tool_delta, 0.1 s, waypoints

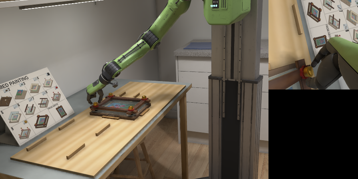R -255 565 1618, -9 91 41, -98 0 -21, 16, tips 13 24 125, 15 68 126, 7 44 65, -10 42 57. Base. Camera 648, -2 30 95, 100 7 0

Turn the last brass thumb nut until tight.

R501499502447475414499t502501500i500500500m500499507r500498509 B500500500
